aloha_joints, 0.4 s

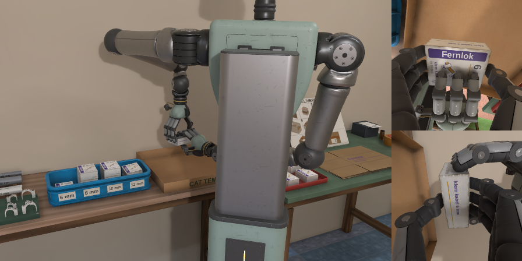R joints 3 -4 -69 77 14 8 3, 375 330 967, 57 82 0, 0 0 100, 28, tips 0 -23 144, 23 22 146, 0 22 146, -23 22 146. L joints 95 69 -116 123 -71 -10 -72, 383 344 982, -1 0 -100, 83 -56 -1, 82, tips 0 50 146, 23 -49 147, 0 -49 147, -23 -49 147. Torso joints 878. Base. Camera -1098 -35 1488, 93 19 -30, 21 -98 2
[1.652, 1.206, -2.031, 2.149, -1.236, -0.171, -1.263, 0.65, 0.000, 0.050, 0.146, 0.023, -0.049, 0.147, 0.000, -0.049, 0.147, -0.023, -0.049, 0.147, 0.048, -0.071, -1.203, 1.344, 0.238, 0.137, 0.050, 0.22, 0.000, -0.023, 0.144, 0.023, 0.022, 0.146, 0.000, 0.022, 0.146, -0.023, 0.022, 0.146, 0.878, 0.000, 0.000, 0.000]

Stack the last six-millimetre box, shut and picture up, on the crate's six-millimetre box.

[1.653, 1.207, -2.031, 2.150, -1.236, -0.171, -1.263, 0.53, 0.000, 0.047, 0.146, 0.023, -0.045, 0.147, 0.000, -0.044, 0.147, -0.023, -0.045, 0.147, 0.046, -0.071, -1.204, 1.344, 0.238, 0.137, 0.050, 0.11, 0.000, -0.017, 0.143, 0.023, 0.017, 0.144, 0.000, 0.019, 0.145, -0.023, 0.019, 0.145, 0.878, 0.000, 0.000, 0.000]
